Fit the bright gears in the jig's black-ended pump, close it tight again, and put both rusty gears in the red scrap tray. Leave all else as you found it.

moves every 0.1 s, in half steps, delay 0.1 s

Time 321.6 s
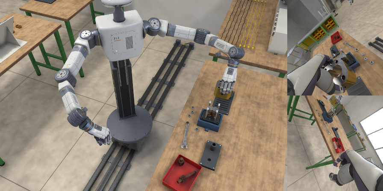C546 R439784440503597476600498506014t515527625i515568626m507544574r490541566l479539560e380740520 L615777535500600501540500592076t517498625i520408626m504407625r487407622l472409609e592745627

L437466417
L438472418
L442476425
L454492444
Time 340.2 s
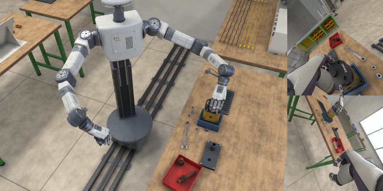C546 R439784439503597476600498506014t515527625i515568626m507544574r490541566l479539560e380740520 L599791512500600500540500591076t515497625i521407626m504406626r488406621l473411609e586754609

L497510503
L499514501
L499512501
L499508501
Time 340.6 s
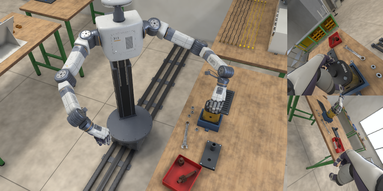C546 R439784439503597476600498506014t515527625i515568626m507544574r490541566l479539560e380740520 L599794512500600500540500592076t515497625i521407626m504406626r488406621l473411609e586755609

L497508503
L499508501
L499506501
L499502501
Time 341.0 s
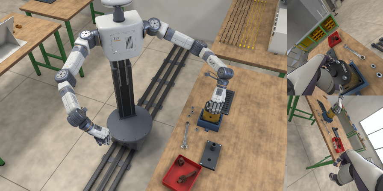C546 R439784439503597476600498506014t515527625i515568626m507544574r490541566l479539560e380740520 L599797512500600500540500592076t515497625i521407626m504406626r488406621l473411609e585756609

hold
L499502501
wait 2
L500494500500500500500
hold
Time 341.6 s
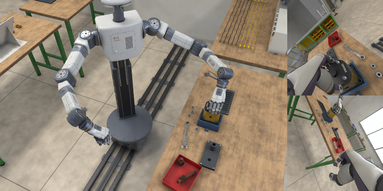C546 R438784440503597476600498506014t515527625i515568626m507544574r490541566l479539560e380740520 L599797512500600500540500592076t515497625i521407626m504406626r488406621l473411609e585756609

hold
hold
L499494501500500500500t501449488i500530498m500516498r500509501
hold
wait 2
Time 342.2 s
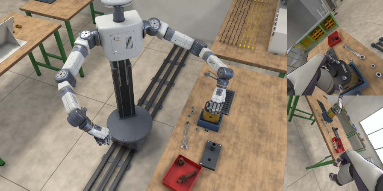C546 R439784439503597476600498506014t515527625i515568626m507544574r490541566l479539560e380740520 L599797512500600501540499592076t515497625i522407626m504406625r488406622l473411609e585756609

L499492501
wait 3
L499498501t501458493i500524499m500513499r500506501
Lt500484500i500509501m500505500r500502500l500499500
Lt500501500i500499500m500499500r500499500
Lt500503500i500497500m500497500r500497500l500497499
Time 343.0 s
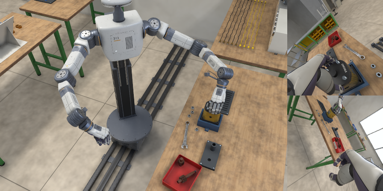C546 R438784439503597476600498506014t515527625i515568626m507544574r490541566l479539560e380740520 L599797512500600501540499592076t515497625i522406626m504406626r488405622l473411609e585756609

Lt500504500i500495500m500495500r500495500l500496498
Lt500512499i500492500m500489500r500491500l500490496
Lm500493500r500494500l499489495
Lt500506499m500497500
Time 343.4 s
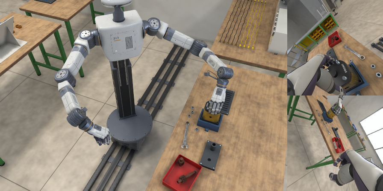C546 R438784440503597476600498506014t515527625i515568626m507544574r490541566l479539560e380740520 L599796512500600501540499592091t515505625i522400625m504399626r487399622l473407608e585756609

hold
L500492500t500499500i499500500
L499480501497500500500
L500456500
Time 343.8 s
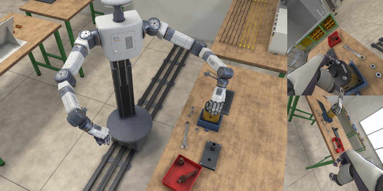C546 R438784440503597476600498506014t515527625i515568626m507544574r490541566l479539560e380740520 L599796512500600501540499592096t515510624i521397625m504396626r487396622l471397603e585756609

L499442501
L500442500
L500456500
L500476500
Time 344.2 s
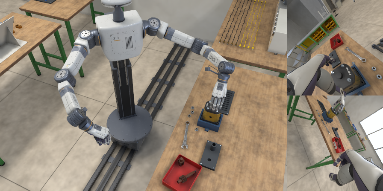C546 R438784440503597476600498506014t515527625i515568626m507544574r490541566l479539560e380740520 L598786512500600500540500592096t515510623i521397625m504396626r487396622l471397603e586753609

hold
hold
L500500500
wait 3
L501502499
hold
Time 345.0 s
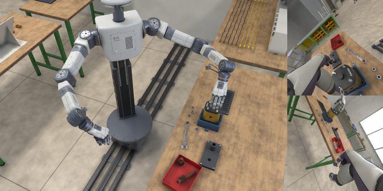C546 R438784440503597476600498506014t515527625i515568626m507544574r490541566l479539560e380740520 L599783512500600500540500592096t515510623i521397625m504396626r487396622l471397603e586752609

L501502499
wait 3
B500500501
B500500505
B501499512
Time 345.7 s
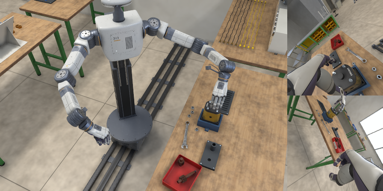C546 R438784440503597476600498506014t515527625i515568626m507544574r490541566l479539560e380740520 L599784512500600500540500592096t515510623i521397625m504396626r487396622l471397603e586752608

B501499520
B501499527
B502499533
B502498540
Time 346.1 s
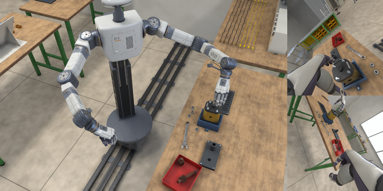C546 R448784439505597476599498511014t515527625i515568626m507544574r490541566l479539560e386740516 L605784519500600500535500594096t515510623i521397625m504396626r487396622l471397603e587752615

B502497546
B503497552
B503496558
B503496563
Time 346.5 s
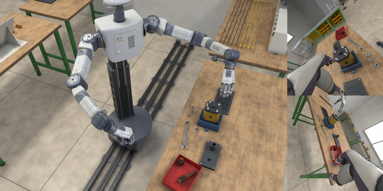C546 R469784439507597477598498522014t515527625i515568626m507544574r490541566l479539560e402740507 L616784536500600500525500597096t515510623i521397625m504396626r487396622l471397603e588752632

B504496567
B503495572
B503494576
B503493579
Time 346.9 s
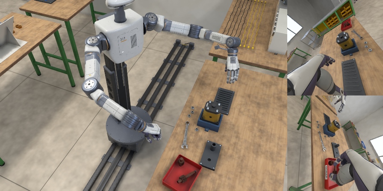C546 R510784445512597479590498543014t515527625i515568626m507544574r490541566l479539560e426740498 L632784572500600500503500600096t515510623i521397625m504396626r487396622l471397603e585752657

B503493582
B503493584
B502492587
B502491587
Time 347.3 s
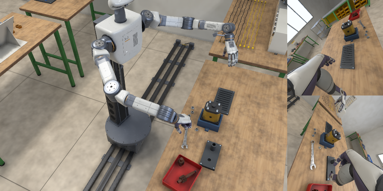C546 R551784462517597483578498563014t515527625i515568626m507544574r490541566l479539560e457740494 L639784614501600500479500598096t515510623i521397625m504396626r487396622l471397603e573752686

B502491589
B501492587
B500492586
B499492586
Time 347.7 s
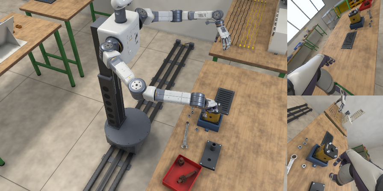C546 R588784491520597487560498580014t515527625i515568626m507544574r490541566l479539560e489740498 L635784660501600500455500589096t515510623i521397625m504396626r487396622l471397603e553752713

B499492584
B499493581
B499493579
B498493576
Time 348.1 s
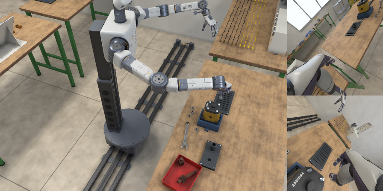C546 R615784527523597493538498593014t515527625i515568626m507544574r490541566l479539560e517740509 L619784703501600500435500576096t515510623i521397625m504396626r487396622l471397603e527752734

B498494572
B498495567
B498496562
B498496557
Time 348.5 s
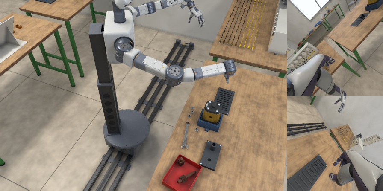C546 R630784563524597498517498598014t515527625i515568626m507544574r490541566l479539560e539740525 L597784736501600500420500560096t515510623i521397625m504396626r487396622l471397603e500752746

B498496552
B498497546
B498498539
B499498533
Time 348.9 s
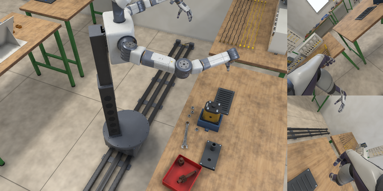C546 R635784588524597501504498600014t515527625i515568626m507544574r490541566l479539560e551740539 L579784755501600500413500549096t515510623i521397625m504396626r487396622l471397603e479752752

B499498526
B499499519
B499500512
hold
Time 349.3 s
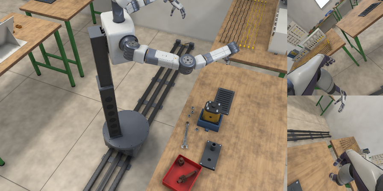C546 R637784606524597503494498600014t515527625i515568626m507544574r490541566l479539560e557740547 L565784766501600500408500540096t515510623i521397625m504396626r487396622l471397603e468752754

hold
hold
hold
hold
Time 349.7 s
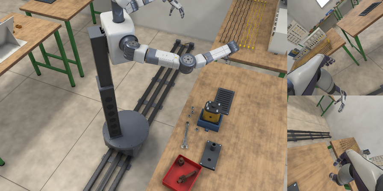C546 R637784607524597504493498600014t515527625i515568626m507544574r490541566l479539560e557740548 L563784767500600500408500539096t515510623i521397625m504396626r487396622l471397603e467752754

hold
R485508484501510501500
R470518465503522503500
R453530437504536504500
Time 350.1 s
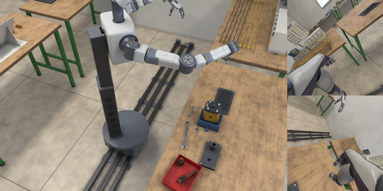C546 R636784607524597504495498600014t515527625i515568626m507544574r490541566l479539560e557741547 L563784767500600500408500539096t515510623i521397625m504396626r487396622l471397603e467752754

R441534427505546506500
R433538418505552506500
R428538422505552506500
R430538423505550506500e424486399
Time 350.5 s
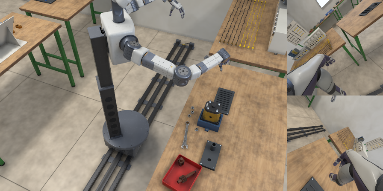C546 R627790595521598500520496598014t515527625i515568626m507544574r490541566l479539560e546744523 L563784767500600500408500539096t515510623i521397625m504396626r487396622l471397603e467752754

R430540421507550507500
R431542419507550507500
R433542418507552507500
R433540421505552506500
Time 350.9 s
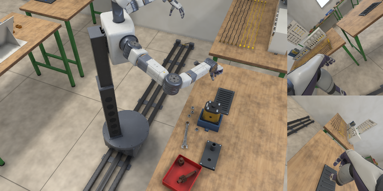C546 R613797579517598497552493585014t515527625i515568626m507544574r490541566l479539560e530742505 L563784767500600500408500539096t515510623i521397625m504396626r487396622l471397603e467752754

R433538421505552506500
R431540419505552506500
R434540419507552507500
R433542418507552507500
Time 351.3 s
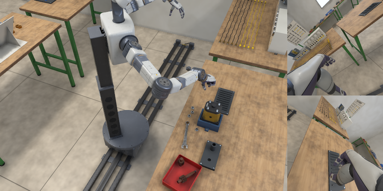C546 R598806561512599496581493558014t515527625i515568626m507544574r490541566l479539560e516737494 L563784767500600500408500539096t515510623i521397625m504396626r487396622l471397603e467752754

R433540418505552506500
R433540418505552506500
R434540419505552506500
R435540421505550506500
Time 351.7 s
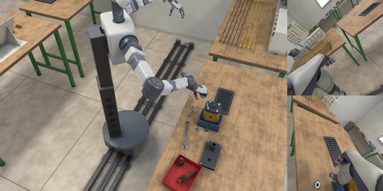C546 R584814545506600497597495526014t515527625i515568626m507544574r490541566l479539560e504730489 L563784767500600500408500539096t515510623i521397625m504396626r487396622l471397603e467752754

R435538424505548506500
R446532435505542506500
R460524450504532504500
R474516469501520504500
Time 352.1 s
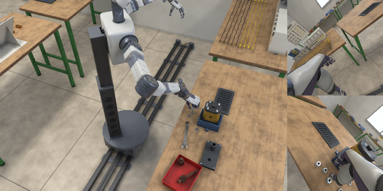C546 R571822530502600499600498493014t515527625i515568626m507544574r490541566l479539560e497724486 L563784767500600500408500539096t515510623i521397625m504396626r487396622l471397603e467752754

R485510481500512503500
R493506493
R497502497500502500500
hold
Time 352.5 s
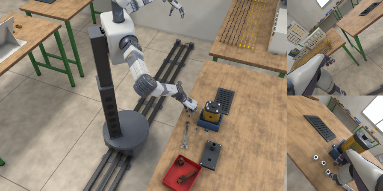C546 R568824526500600500599500483014t515527625i515568626m507544574r490541566l479539560e495723486 L563784767500600500408500539096t515510623i521397625m504396626r487396622l471397603e467752754

hold
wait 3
R500514500500498500500
R500528500500496500500
R500540500500494500500
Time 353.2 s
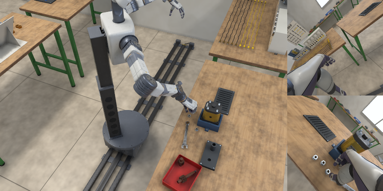C546 R568824526500600500599500483014t515527625i515568626m507544574r490541566l479539560e496724486 L563784767500600500408500539096t515510623i521397625m504396626r487396622l471397603e467752754

R500542500
R500538500
R500528500
R500516500
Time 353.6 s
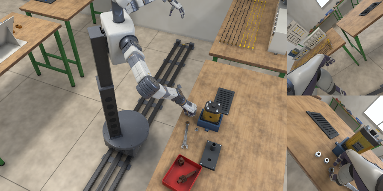C546 R568832526500600500599500486014t515527625i515568626m507544574r490541566l479539560e499727487 L563784767500600500408500539096t515510623i521397625m504396626r487396622l471397603e467752754

hold
hold
Rt500505500i500494500
hold
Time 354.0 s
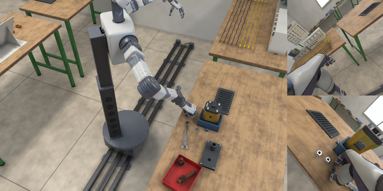C546 R568834526501600500599499486014t515527625i515568626m507544574r490541566l479539560e500728487 L563784767500600500408500539096t515510623i521397625m504396626r487396622l471397603e467752754

Rt500505500i501493500
R497502500500500503500t500501500i501496499
Rt501505499i502491498m500500499r500500499l500500499
Rt501510497i502487496m500500497r500500497l500500498
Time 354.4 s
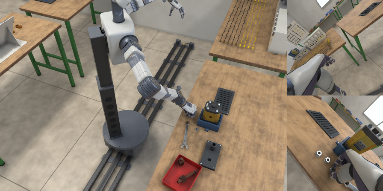C546 R568834526501600500599499486007t515532625i515564627m507544574r490541566l479539560e500728487 L563784767500600500408500539096t515510623i521397625m504396626r487396622l471397603e467752754

Rt501515495i502484494l501500497
Rm500500497r500500497
Rm500500497r500500497l501501497
Rm500500497r500500497
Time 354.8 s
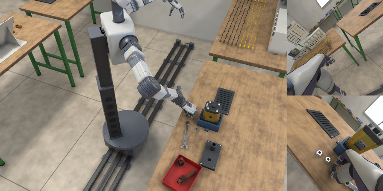C546 R568834526500600500599500486004t515533624i516560625m507544571r490540563l479539557e500728487 L563784767500600500408500539096t515510623i521397625m504396626r487396622l471397603e467752754

Ri503485495m500500497r500500497l500500498
Rm500500497r500500497l500500498
R500490500
R500470500t502514495m500500497r500501497l500501498
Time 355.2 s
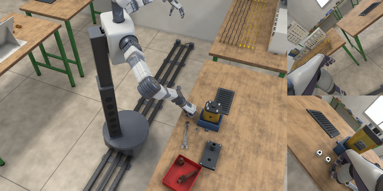C546 R567834526500600500599500486004t515533624i516560625m507544567r490540560l479540554e500728487 L563784767500600500408500539096t515510623i521397625m504396626r487396622l471397603e467752754

R501440499500494500500
R501412499500484500500e451456491
R501396499500476500500i501485495m500501498r499501499l500501499
R501390499501472499500
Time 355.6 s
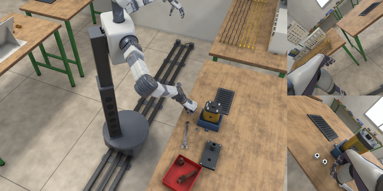C546 R568824526499600500600501491004t515534624i517560625m507544564r490541557l479541552e494723486 L563784767500600500408500539096t515510623i521397625m504396626r487396622l471397603e467752754

R510396491500470500500
R525402480500470500500
R538414470501470501500
R548428461500472500500e504456513
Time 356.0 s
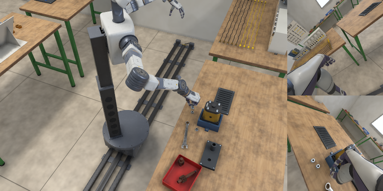C546 R570803524500600500599500510004t515534624i515560626m507545563r490542556l478542551e485710486 L563784767500600500408500539096t515510623i521397625m504396626r487396622l471397603e467752754

R557440456500472500500e510488505
R563448450500474500500e512526495
R569452448501474499500
R557464456503476500500
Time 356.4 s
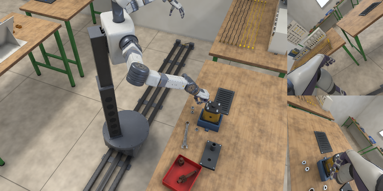C546 R579791517500600499596501526004t515534624i515560626m507545563r490542556l478542551e486706487 L563784767500600500408500539096t515510623i521397625m504396626r487396622l471397603e467752754

R541474468500482500500
R525484483500490500500
R515488489499494499500
hold
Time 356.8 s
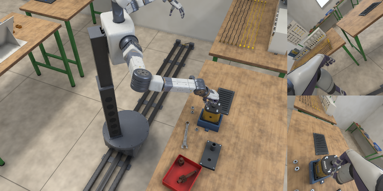C546 R590784508500600500592500540004t515534624i515560626m507545563r490542556l478542551e490714486 L563784767500600500408500539096t515510623i521397625m504396626r487396622l471397603e467752754

hold
hold
hold
hold
hold
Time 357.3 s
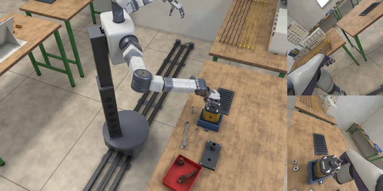C546 R590784508500600500591500541004t515534624i515560626m507545563r490542556l478542551e491715486 L563784767500600500408500539096t515510623i521397625m504396626r487396622l471397603e467752754

R500500500
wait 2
R500514500
R499526501
R499532501501500501500
R499528501
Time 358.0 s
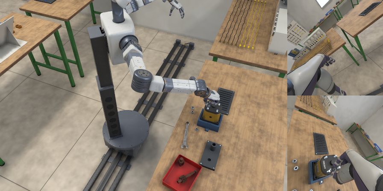C546 R590785508500600500591500541004t515534624i515560626m507545563r490542556l478542551e491715486 L563784767500600500408500539096t515510623i521397625m504396626r487396622l471397603e467752754

R499526499
R500520500
R500510500
hold
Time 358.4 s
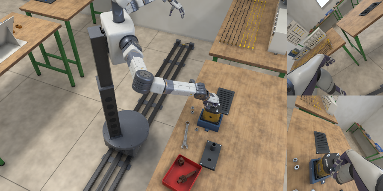C546 R590791508500600500591500541004t515534624i515560626m507545563r490542556l478542551e492716486 L563784767500600500408500539096t515510623i521397625m504396626r487396622l471397603e467752754

hold
R500500500500504500500
R500502497500510500500
R500502497499528501500
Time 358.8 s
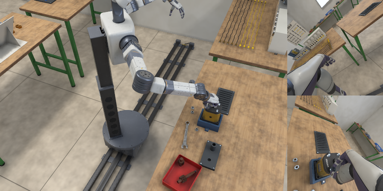C546 R590792508500600500591500541004t515534624i515560626m507545563r490542556l478542551e492716486 L563784767500600500408500539096t515510623i521397625m504396626r487396622l471397603e467752754

R499502499499546501500e501464507
R499502499499556501500
R497502500500558500500
R499502499500558500500e499504499
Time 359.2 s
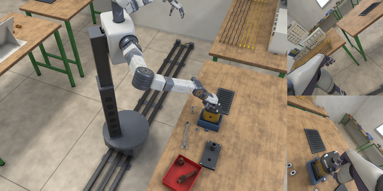C546 R590792508499600500599501515004t515534624i515560626m507545563r490542556l478542551e493711487 L563784767500600500408500539096t515510623i521397625m504396626r487396622l471397603e467752754

R499502499500562500500t503513496r500501499e499532493
R499502499500576500500
R499502499500592500500
R500502500499606501500
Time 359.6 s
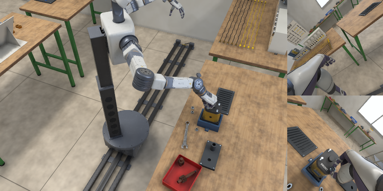C546 R590792507499600501596501472004t516534624i515561626m507545563r490543556l478542551e493714487 L563784767500600500408500539096t515510623i521397625m504396626r487396622l471397603e467752754

R500502500499610501500
R500502500499612501500
R499502501499612501500
R499502501499612501500e585584542
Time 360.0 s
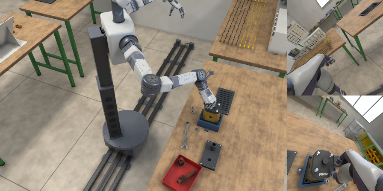C546 R590792507500600501553500415004t516533624i516560626m507545563r490543556l478542551e504728489 L563784767500600500408500539096t515510623i521397625m504396626r487396622l471397603e467752754

R499502501500610503500t500513497i502487496
R500500503500576503500t500506499i501494499
R497502503500526503500t501500500i500501500
R497502500501472501500t501497500i500502500
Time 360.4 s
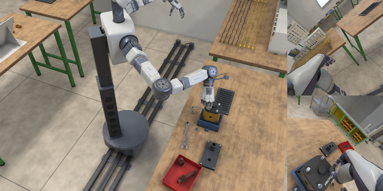C546 R590792508500600500487500401005t515533624i516560626m507545562r490543556l478542551e518742496 L563784767500600500408500539096t515510623i521397625m504396626r487396622l471397603e467752754

R497502500501432501500t501495499i499504499
R499500499500402500500
R500500500500382500500t500498500i500504500m500500502r500499501l500499501
R500500500501374499500i500502500r500499502
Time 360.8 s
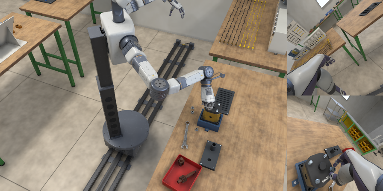C546 R590792507499600500514500401010t516529624i515563625m507545562r490543556l478542551e511736492 L563784767500600500408500539096t515510623i521397625m504396626r487396622l471397603e467752754

R499498501503372500500t499500501m500499507r500498506l501498505
R499498501501386499500m500497506r500499504l501499504
R500498500501404499500t499500500m499499506l501498503
R500498500501418499500m499500505r500501504l500500504e476448503
